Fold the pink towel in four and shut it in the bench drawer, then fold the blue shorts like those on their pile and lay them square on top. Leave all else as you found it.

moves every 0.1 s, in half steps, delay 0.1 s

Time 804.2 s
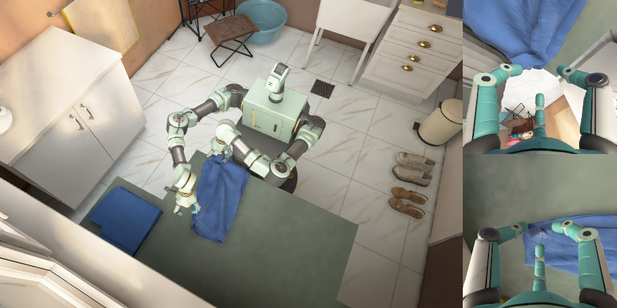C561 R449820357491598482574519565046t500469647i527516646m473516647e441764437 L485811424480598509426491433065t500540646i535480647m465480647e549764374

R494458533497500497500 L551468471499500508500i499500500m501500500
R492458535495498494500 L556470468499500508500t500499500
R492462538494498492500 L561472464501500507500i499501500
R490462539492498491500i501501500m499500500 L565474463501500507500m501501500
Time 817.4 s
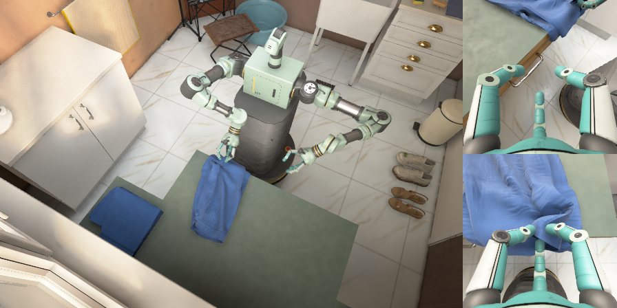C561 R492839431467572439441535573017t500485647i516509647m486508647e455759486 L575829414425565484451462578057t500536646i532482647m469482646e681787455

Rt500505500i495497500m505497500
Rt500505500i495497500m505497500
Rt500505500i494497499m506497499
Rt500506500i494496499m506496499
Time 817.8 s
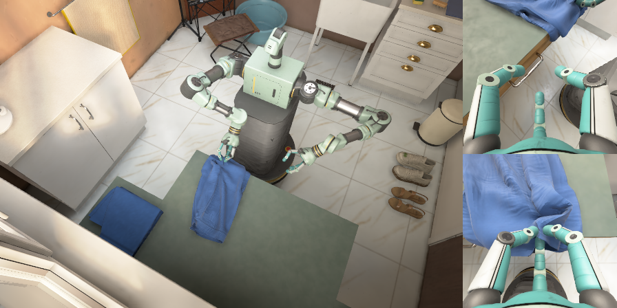C561 R492839431467572439441535573008t500489647i512507648m490506648e455759486 L575829414425565484451462578057t500536646i532482647m469482646e681787455

Rt500507499i494496499m507496499
Rt500503499i493496499m505496499
Rt500509496i490494495m510493494
Rt500521488i476486483m525485482
Rt500530480i465480469m536479468
Rt500533476i463478464m539477462
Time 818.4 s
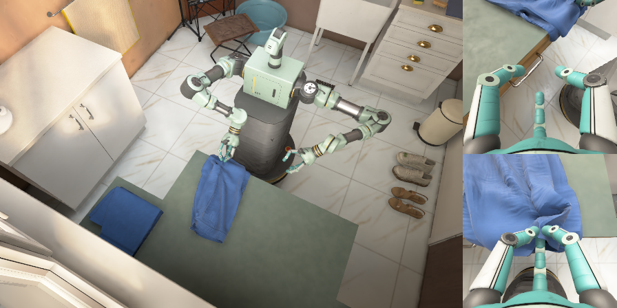C561 R492839431467572439441535573005t500491648i510506649m491506649e455759486 L575829414425565484451462578057t500536646i532482647m469482646e681787455

Rt500531478
Ri464478466
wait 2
R501492504497504497500
R504488507496508493500
R506482508494512489500
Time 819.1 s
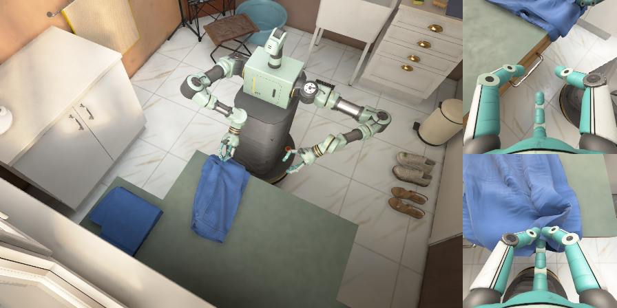C561 R492839431467572439442535573002t500493647i508507648m492507649e455759486 L575829414425565484451462578057t500536646i532482647m469482646e681787455

R508480509494514487500
R509478508493518485500
R509476508492518484500
R511474507492520484500
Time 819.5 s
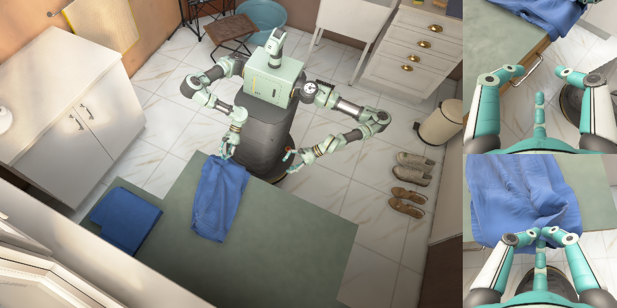C561 R493836432467572439451542576002t500493647i508507648m492507649e454759486 L575829414425565484451462578057t500536646i532482647m469482646e681787455

R512470506490522482500
R514468504492522481500
R514466501491524479500
R514464499491524479500
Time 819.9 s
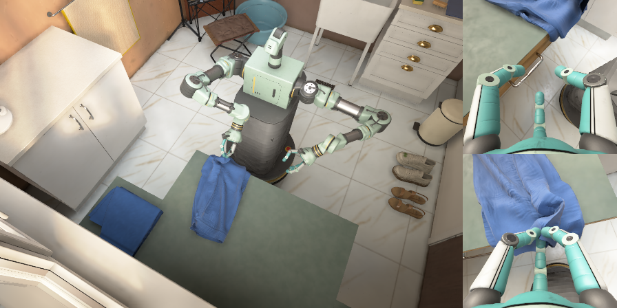C561 R496831432468573440466551579002t500493647i508507648m492507649e454758487 L575829414425565484451462578057t500536646i532482647m469482646e681787455

R516462497489526478500
R518460493489526478500
R520458489489528478500
R523456484491528476500
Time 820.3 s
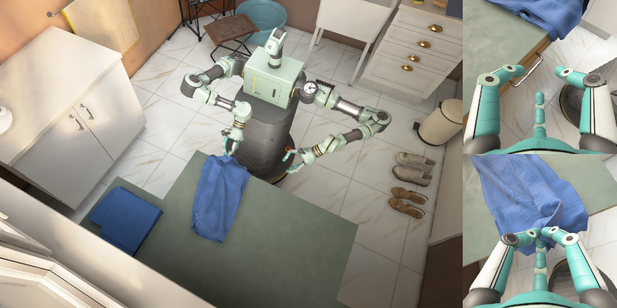C561 R498826432468573440482557580002t500493647i508507648m492507649e454758487 L575829414425565484451462578057t500536646i532482647m469482646e681787455

R525452480491528476500
R527450476491528476500
R528448474491530476500
R530448470491530476500
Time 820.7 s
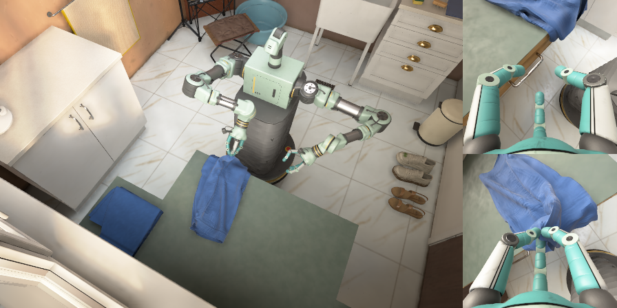C561 R503818427468575442505562578002t500494647i508507648m492507649e458756485 L575829414425565484451462578057t500536646i532482647m469482646e681787455

R532448469490530475500
R532450469490528475500
R532450469490528475500
R532452469491528476500
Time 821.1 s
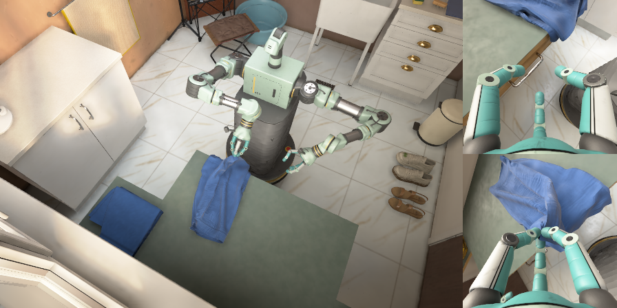C561 R507811423469576443524564573002t500493647i508507648m492506649e461755483 L575829414425565484451462578057t500536646i532482647m469482646e681787455

R532452469489528478500i465477466
R530454470491528479500
R531456472489528480500
R531458472489528480500
